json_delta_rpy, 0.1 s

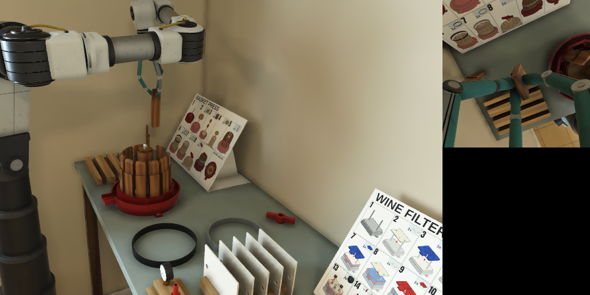R 548 23 326, 14 -6 -99, -94 -31 -11, 4, tips 0 -6 198, 12 7 199, -4 1 199. Base. Camera -320 -1073 674, 70 61 -37, 67 -74 6

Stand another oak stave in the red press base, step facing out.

{"arm": {"position": {"x": -16.9, "y": -15.8, "z": -7.9}, "rotation": {"roll": -0.3, "pitch": -0.4, "yaw": -5.0}, "grip": 0.00}}
